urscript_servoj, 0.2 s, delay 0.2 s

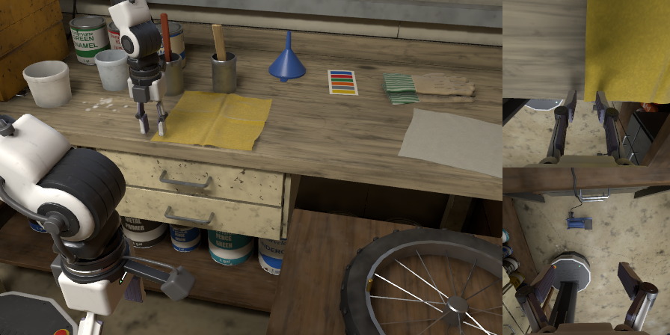R joints 125 0 68 0 -58 0, 679 -248 119, 0 0 -100, 0 -100 0, 96. L joints 137 23 117 -45 -24 116, 474 349 27, 0 0 -100, 100 0 0, 32. Torso joints 658. Camera 910 -545 619, -17 79 -59, 98 21 0
servoj([2.1845, -0.0007, 1.1786, -0.0018, -1.0036, 0.0024]) # right
rq_move(0) # right
servoj([2.3964, 0.3950, 2.0488, -0.7811, -0.4147, 2.0291]) # left
rq_move(170) # left
set_torso([0.658])

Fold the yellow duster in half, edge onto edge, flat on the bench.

servoj([2.3667, 0.3895, 2.0388, -0.7889, -0.3930, 2.0375]) # left
